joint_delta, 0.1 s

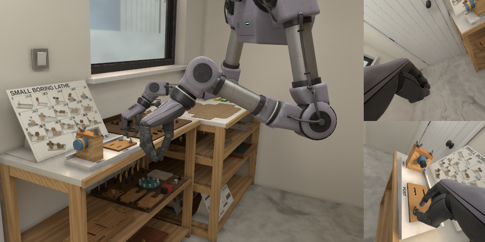R joints -3 16 95 31 -56 -26, 459 -324 65, 2 0 -100, 92 38 2, 6, tips 15 31 125, 22 61 125, 5 43 74, -11 40 66, -27 37 59. L joints -20 10 135 0 -80 0, 345 321 213, -3 16 -99, -100 5 4, 0, tips 14 -41 124, 21 -51 125, 5 -50 125, -11 -51 122, -29 -52 109. Torso joints 787. Base. Camera 349 1074 493, -8 -97 -25, -100 7 4

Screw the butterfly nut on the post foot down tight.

R584556413731353162499t500500500i500500500m500500500r500500500l500500500 L500500500499500500501t501497499i500502499m500501500r500500500 B500500500
